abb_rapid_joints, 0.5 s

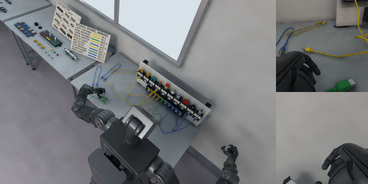R joints -11 55 33 113 84 -43 62, 507 -400 388, 56 79 -26, 82 -58 0, 14, tips 14 21 90, 15 58 92, 5 36 63, -8 34 55, -18 33 50. L joints -12 53 18 52 114 -56 -38, 368 584 28, 19 -56 -81, -95 -32 0, 26, tips 14 -12 92, 13 -65 92, 5 -37 62, -9 -33 56, -18 -33 50. Torso joints 799. Base. Camera -243 -170 1390, 51 33 -79, 67 -73 13
T_ROB_R: MoveAbsJ [-11.0,55.4,33.0,113.0,83.7,-42.7,61.8], vmax, fine, tool0;
T_ROB_R: g_MoveTo 13.8;
T_ROB_R: Set_thumb [14.0,20.8,90.2];
T_ROB_R: Set_index [14.6,58.0,91.9];
T_ROB_R: Set_middle [5.0,36.4,62.8];
T_ROB_R: Set_ring [-8.5,33.8,55.5];
T_ROB_R: Set_little [-18.3,32.8,50.2];
T_ROB_L: MoveAbsJ [-12.5,52.7,17.6,51.6,113.9,-56.1,-38.2], vmax, fine, tool0;
T_ROB_L: g_MoveTo 26.0;
T_ROB_L: Set_thumb [13.5,-12.2,91.5];
T_ROB_L: Set_index [13.5,-64.9,91.6];
T_ROB_L: Set_middle [5.5,-36.7,62.2];
T_ROB_L: Set_ring [-8.7,-33.3,55.6];
T_ROB_L: Set_little [-17.9,-32.9,50.2];
Set_torso [799.0];
Set_base [0.0,0.0,0.0];

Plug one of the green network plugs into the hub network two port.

T_ROB_R: Set_thumb [14.3,20.1,90.3];
T_ROB_R: Set_middle [5.0,36.4,62.7];
T_ROB_R: Set_ring [-8.5,33.8,55.3];
T_ROB_R: Set_little [-18.1,32.8,50.3];
T_ROB_L: MoveAbsJ [-12.0,52.5,17.2,51.1,113.6,-55.9,-38.5], vmax, fine, tool0;
T_ROB_L: g_MoveTo 17.1;
T_ROB_L: Set_thumb [13.7,-19.5,89.8];
T_ROB_L: Set_index [14.1,-57.6,90.9];
T_ROB_L: Set_middle [5.0,-36.7,62.5];
T_ROB_L: Set_ring [-8.7,-34.3,55.6];
T_ROB_L: Set_little [-17.5,-32.9,50.5];
Set_base [-0.1,-0.2,0.0];
